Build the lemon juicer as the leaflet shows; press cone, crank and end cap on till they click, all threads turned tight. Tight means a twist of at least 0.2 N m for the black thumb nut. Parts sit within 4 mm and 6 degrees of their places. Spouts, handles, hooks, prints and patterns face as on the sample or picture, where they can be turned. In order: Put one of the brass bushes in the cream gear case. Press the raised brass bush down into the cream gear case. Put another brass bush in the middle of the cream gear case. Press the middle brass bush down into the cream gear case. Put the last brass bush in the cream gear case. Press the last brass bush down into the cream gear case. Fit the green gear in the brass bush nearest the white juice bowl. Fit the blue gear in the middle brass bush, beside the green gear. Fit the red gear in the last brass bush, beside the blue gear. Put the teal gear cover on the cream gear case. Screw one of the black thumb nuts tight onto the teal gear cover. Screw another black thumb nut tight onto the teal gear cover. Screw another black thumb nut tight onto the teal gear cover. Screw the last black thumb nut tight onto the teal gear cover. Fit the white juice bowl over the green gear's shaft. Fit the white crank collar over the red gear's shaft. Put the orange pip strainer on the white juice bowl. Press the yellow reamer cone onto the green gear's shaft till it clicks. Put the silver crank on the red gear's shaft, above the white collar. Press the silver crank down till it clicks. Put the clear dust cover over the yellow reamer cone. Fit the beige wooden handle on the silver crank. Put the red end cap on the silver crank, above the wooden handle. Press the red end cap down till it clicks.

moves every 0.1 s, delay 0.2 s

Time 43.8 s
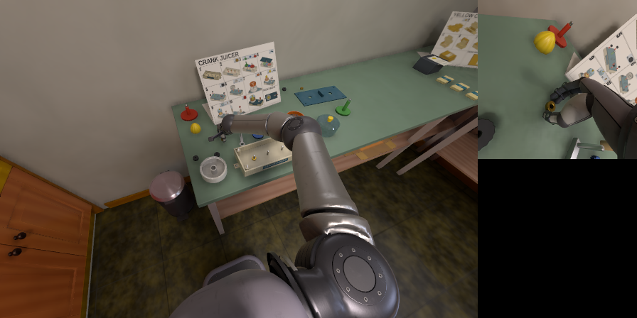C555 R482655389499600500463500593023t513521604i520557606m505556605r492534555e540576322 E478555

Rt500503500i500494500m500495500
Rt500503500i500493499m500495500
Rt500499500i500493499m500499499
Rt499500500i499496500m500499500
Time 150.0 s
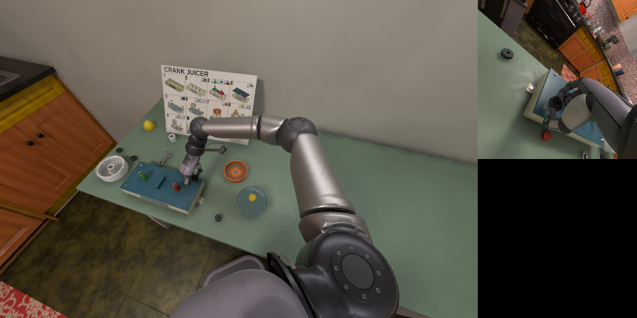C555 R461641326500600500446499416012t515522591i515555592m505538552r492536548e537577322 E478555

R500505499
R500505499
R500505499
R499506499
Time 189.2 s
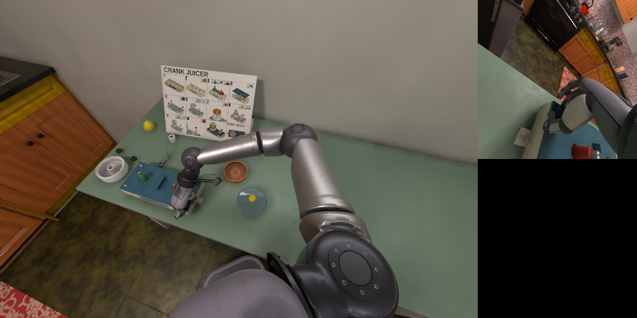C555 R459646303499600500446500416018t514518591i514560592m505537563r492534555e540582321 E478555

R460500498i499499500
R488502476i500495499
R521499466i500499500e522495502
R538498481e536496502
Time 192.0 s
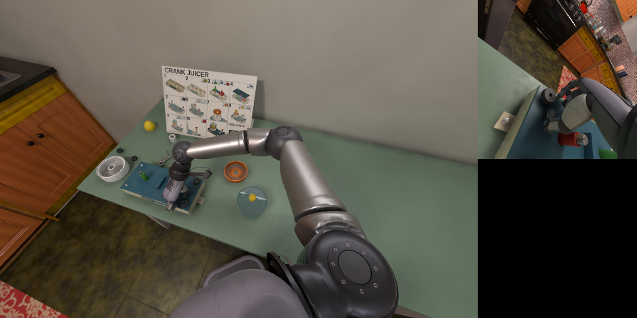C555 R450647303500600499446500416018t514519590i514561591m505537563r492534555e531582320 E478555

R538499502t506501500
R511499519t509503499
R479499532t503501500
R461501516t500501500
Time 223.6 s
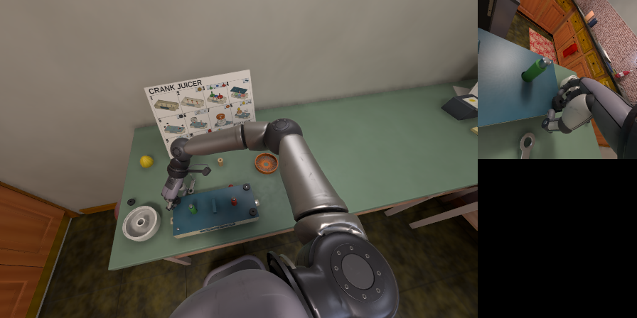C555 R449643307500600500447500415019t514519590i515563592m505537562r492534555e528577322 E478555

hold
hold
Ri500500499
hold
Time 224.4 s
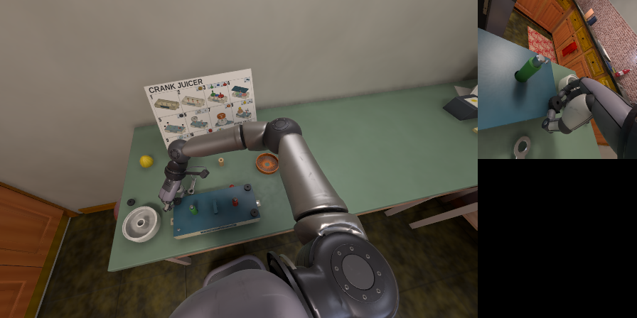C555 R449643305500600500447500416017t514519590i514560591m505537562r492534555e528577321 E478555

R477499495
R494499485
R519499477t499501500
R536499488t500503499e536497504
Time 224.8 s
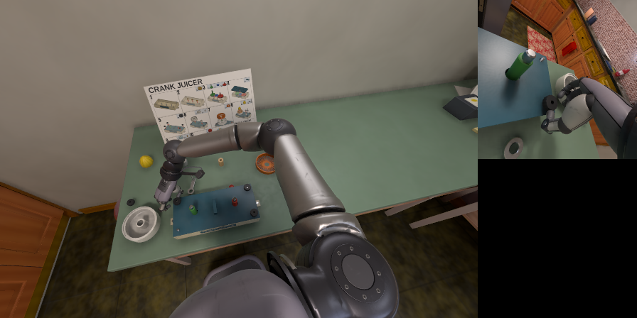C555 R444643303500600500446500416020t513516591i514560591m505537562r492534555e524577320 E478555

R534500505t507503499e529500503
R507500521t511504498e502506500
R476500530t504501499e475508496
R460500512t501500500e464507494
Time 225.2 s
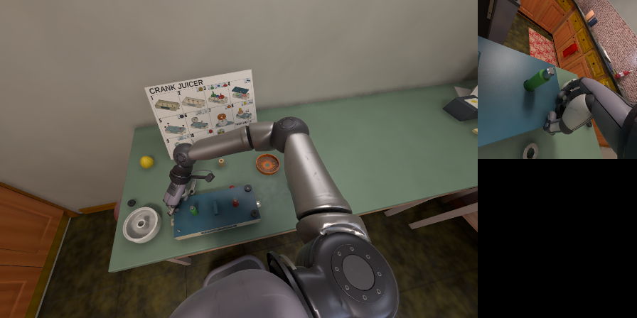C555 R453643305500600500447500415017t514519590i514560591m505537562r492534555e532576322 E478555

R460499494t499499500e471502495
R482501481i496499500
R519503471
R541498488
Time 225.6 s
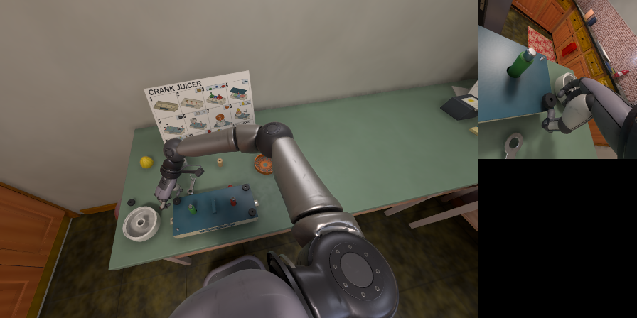C555 R444645304501600500447500415018t514519590i514560591m505537562r492534555e524579320 E478555

R540498506
R517499519500496499500t514500501
R487498523500492501500t509501500
R478500511500488500500t503500500
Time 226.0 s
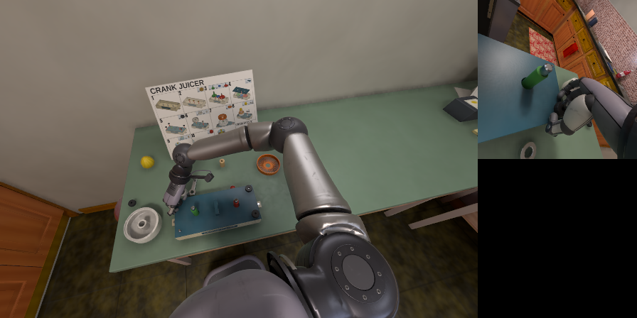C555 R452644306500600500449500414018t513518590i514561591m505537562r492534555e531577322 E478555

R483500499501487501500t501500500
R487500496501488501500t499500500
R489500496500489500500
R490499498500493500500i497504502
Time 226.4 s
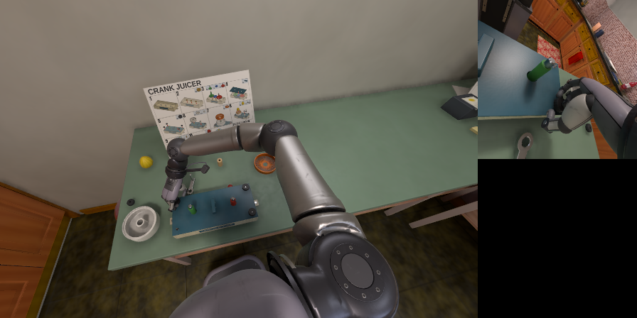C555 R449645305500600500463500407016t515518591i517557590m505537562r492534555e524578321 E478555

Ri497502501
R501499498i499500500
Ri500499500
hold
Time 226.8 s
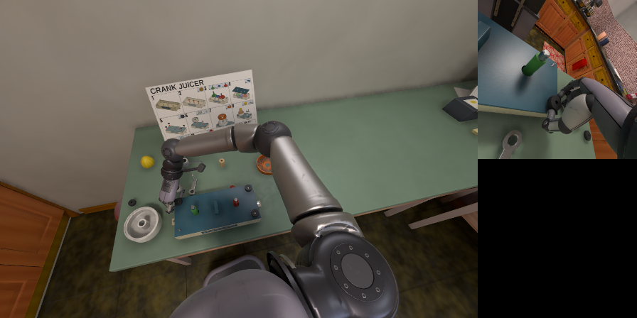C555 R449644305500600500468500405018t514519591i514561592m505537562r492534555e523578320 E478555

Rt500504500i501496500
Rt500505500i501495500
Ri501495500
Rt500498500i501495500
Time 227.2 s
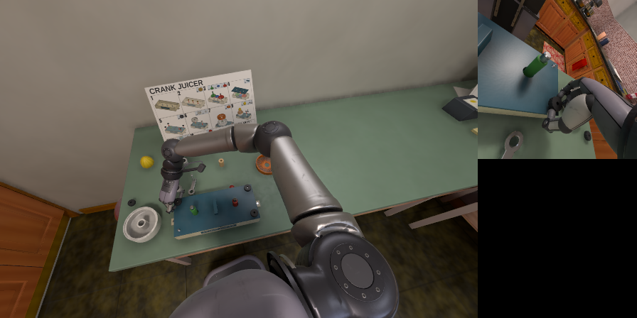C555 R449644304500600500468500405014t514521591i514557592m505537562r492534555e523578320 E478555

Rt500503498i500495497
Rt501513494i502486492m500500498r500500498
Rt502523489i504480486m500500497
Rt503524487i505478485r500500497
Rt503526486i505477484m500500497
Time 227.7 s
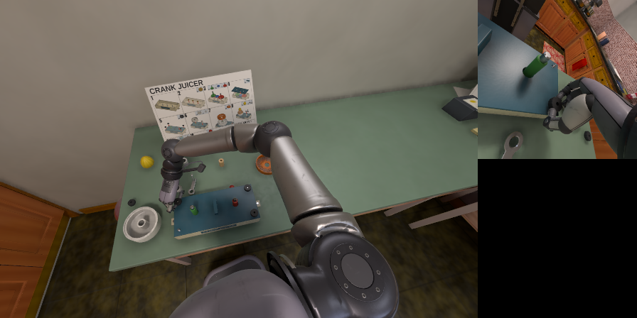C555 R449645304500600500468500405012t514522590i514555591m505537561r492534554e523578320 E478555

Ri505476484r500500498
Rm500500497r500500498
Rr500500498
R500500499500501500500
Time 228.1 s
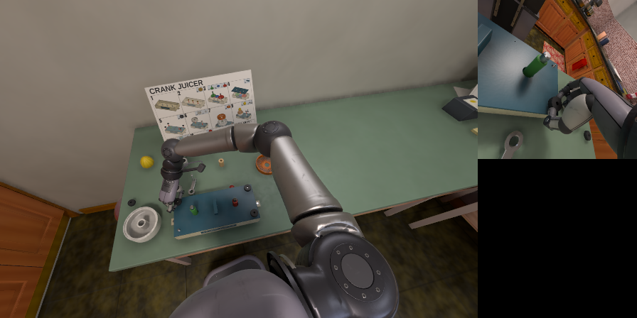C555 R449644304500600500468500405011t514523591i515555592m505537557r492534551e523578320 E478555

R500500499500507500500m500500498r500500498e508504501
R500500499500515500500
R500500499500521500500
R500500500500523500500m500501498r500501498
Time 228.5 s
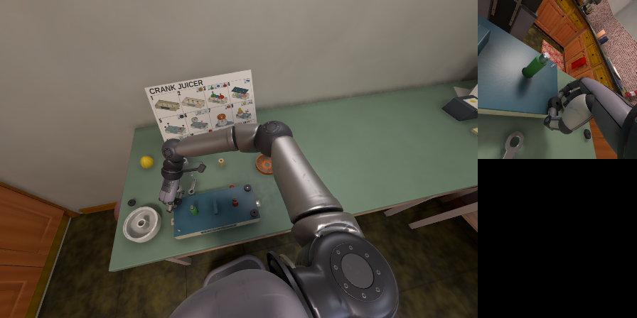C555 R449644304500600500459500409011t512523591i515556592m505537555r492534549e525579320 E478555

R499500500500523500500
R499500500500524500500
R499500501500524500500
R498500501500523500500t510525485r499501499
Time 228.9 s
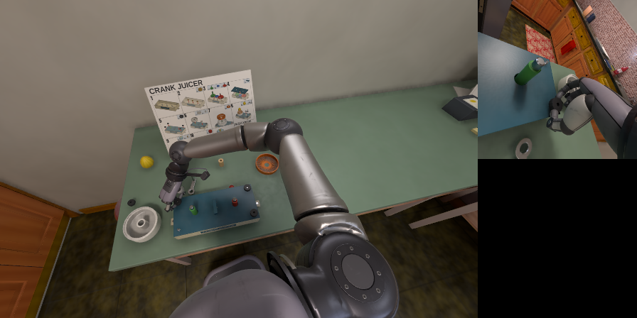C555 R449644304500600500439500421011t508523591i516556592m505538553r492535547e530576322 E478555

R498500501500519500500
R498500502501515500500t514524484
R499500500500499500500
hold
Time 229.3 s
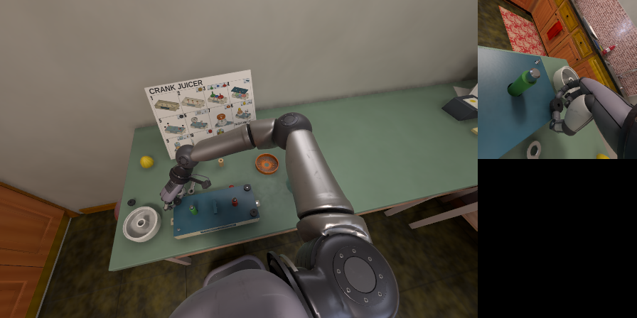C555 R449644304500600499423500437010t504524591i517555592m505538553r491536546e533573322 E478555

hold
hold
Rt513525483
Rt512524486i503476483
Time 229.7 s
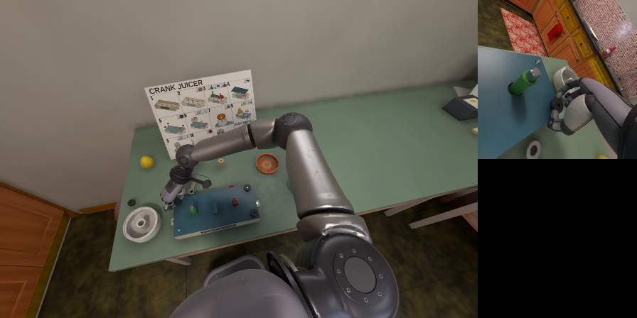C555 R449644304500600499426499433011t508523591i516555593m505538553r491536546e533573322 E478555

R498500500500496500500t506512495i501488495
R498500500500488500500t499500500i500501500
R498500500500487500500t499498500i500502500
R499500499t498497500i499503500
Rt498496500i499504500
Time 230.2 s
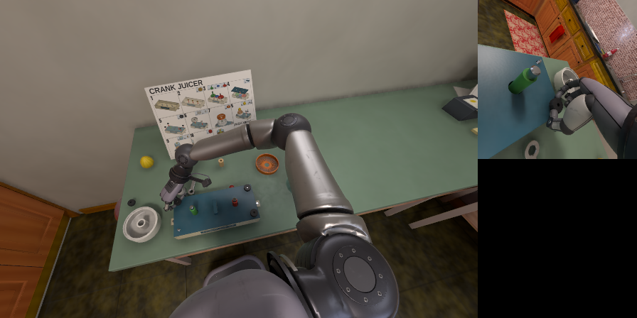C555 R449644304500600499431499427012t509522592i517556593m505538553r491536546e532575322 E478555

R499497498t500492500i498507499m500499503r500499503
R495491499500502499500t503494499m500500505r501498505
R487484500501506500500t505497499i498503499m500500505r501498506
R473484502501512500500m500500505r500499505
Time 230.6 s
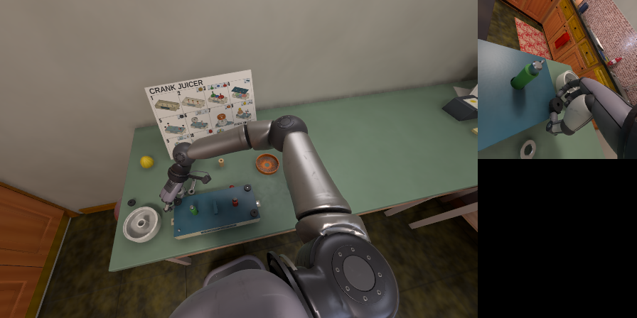C555 R449644304500600499435499424021t508516592i515562592m505537555r491535548e531575321 E478555

R458491503501517500500t503501500m500499504r500500504
R446500504500520500500m500499503e459500493
R441507504500521500500m500500502e454505489
R441511504500522500500r500500501
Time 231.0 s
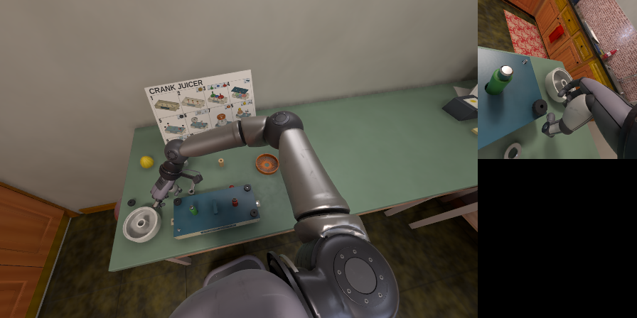C555 R437640305501600500423500437023t513515591i514564592m505536561r492534555e522571320 E478555

R442513504501522500500
R442514504501522500500
R443514504501521500500
R450513504501519500500
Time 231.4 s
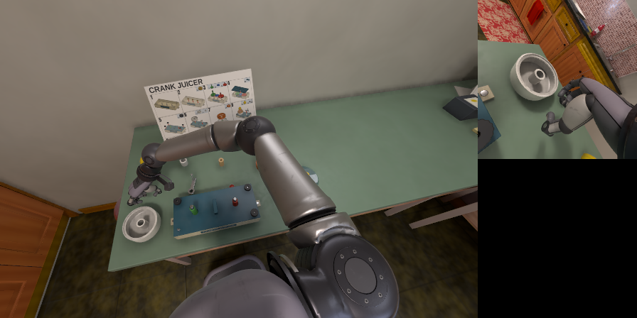C555 R419642307501600499410501456023t513515591i514564592m505537562r492534555e505573314 E478555

R459511503501516501500
R474508502501511501500
R486504501
hold
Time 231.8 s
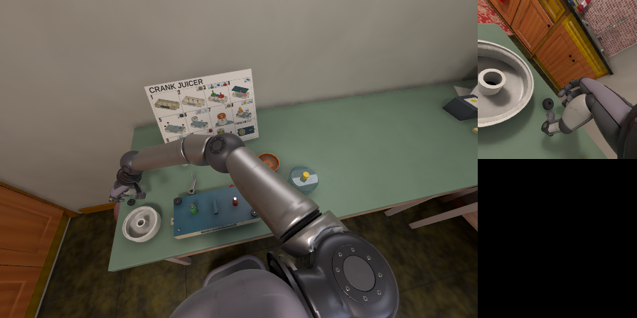C555 R402647308501600499403501477023t513515591i514564592m505537562r492534556e492577305 E478555

hold
hold
R502507498
R502515498
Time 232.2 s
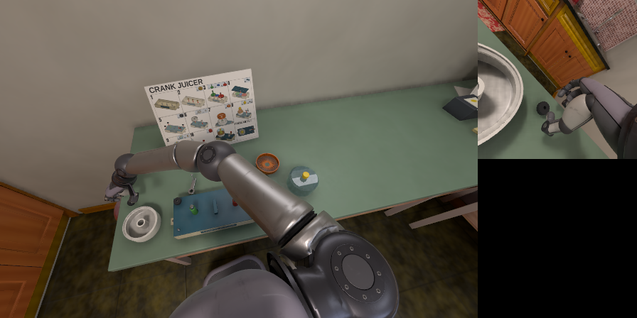C555 R400648308501600500402501479023t513515591i514564592m505537562r492534556e491578303 E478555

R503520498
R502518499
R501514500
R500511499
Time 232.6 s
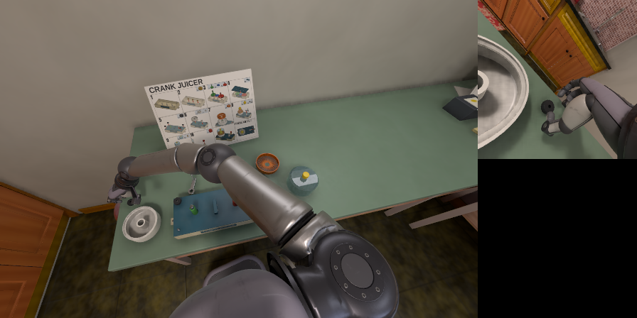C555 R401653308501600500402501479023t513515591i514564592m505537562r492534556e490581303 E478555

hold
R500503499
hold
hold
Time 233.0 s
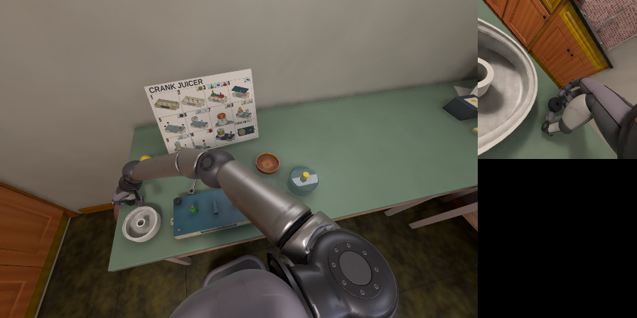C555 R401656308501600500402501479023t513515591i514564592m505537562r492534556e490584302 E478555

hold
Rt500504500i500496500
Rt501504500i501495500
Rt501505500i501495500
Ri501495500
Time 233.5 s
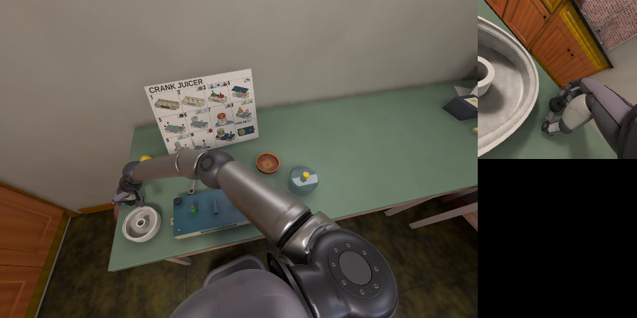C555 R401656308501600500402501479020t513517591i514562592m505537562r492534556e490584302 E478555

Ri500495500
Rt500502500i500495500
Rt500499499i500499499
Rt500502498i501497498m500500498r500500498
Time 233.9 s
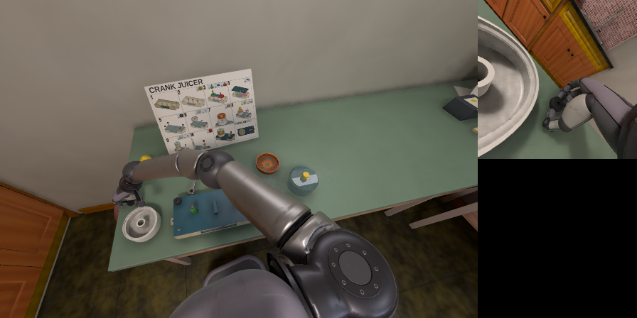C555 R401656308501600500402501479014t514520591i514556592m505537562r492534556e490584302 E478555

Rt500506497i501495497m500500497
Rr500500497
Rt501507499i501493498m500500497
Rt501506499i501492498r500500498
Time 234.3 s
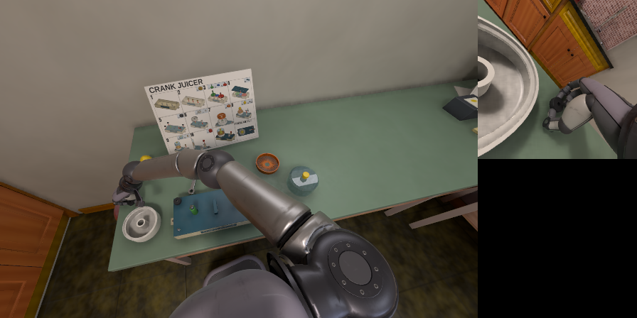C555 R401656308501600500402501479012t514522590i515555591m506537560r492534554e490584302 E478555

Rm500500497r500500498
Rt500508498i501491497r500500498
Rt500508497m500500497r500500498
Rr500500498
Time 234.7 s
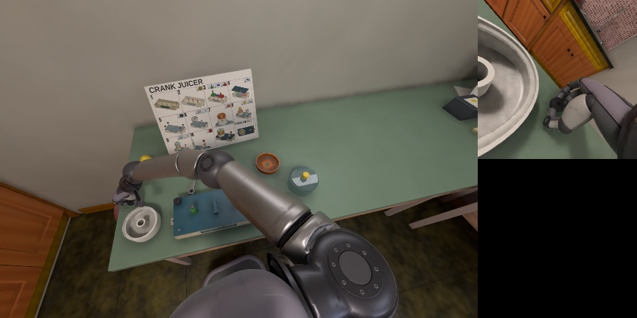C555 R401656308501600500402501479011t515522591i515555592m506537557r492534551e490584302 E478555

R501497499m500500498r500501498
R505486497500496500500
R512474494500492500500e516484516
R523463489500486501500i502491496m500501499r500501499e526475525
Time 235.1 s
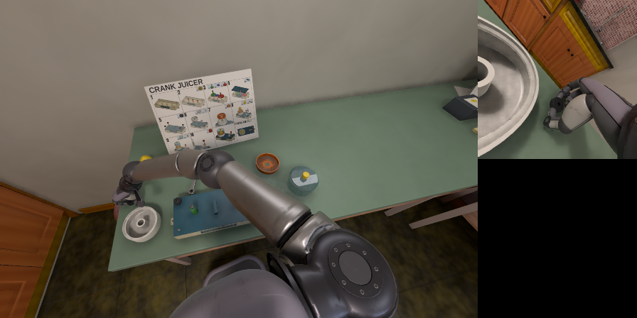C555 R401656308501600500402501479011t514522591i514555592m506537554r492535549e490583302 E478555

R533460483500482501500
R544468478500479500500
R550478473500478500500
R555488471500477499500
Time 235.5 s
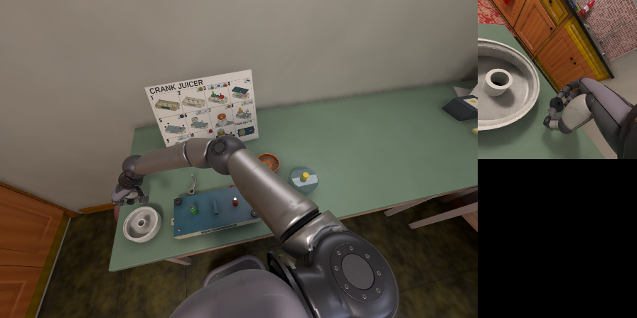C555 R409645304500600500407500463011t514522590i515555592m506538553r492536548e501574311 E478555

R556492470500477500500
R556493470499478499500e542495515
R556494470499478499500
R555494470499478499500
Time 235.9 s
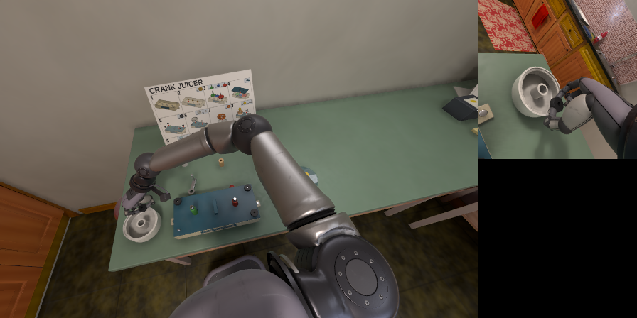C555 R427640295499600501420500440011t514523590i515555592m506538553r492536548e515569318 E478555

R553495472500479500500
R546496476500482500500
R536497481500486499500
R522498487499491499500
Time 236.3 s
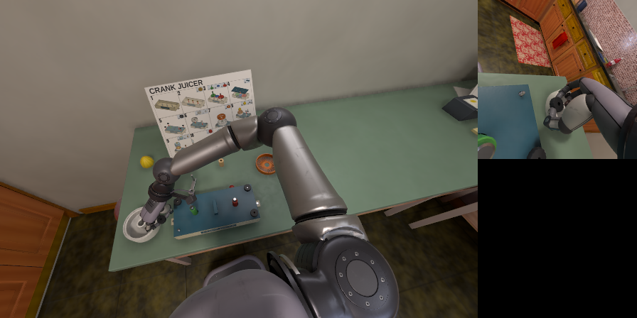C555 R448638284499600501439500420011t514523590i515555592m506538553r492536548e527568321 E478555

hold
hold
hold
hold
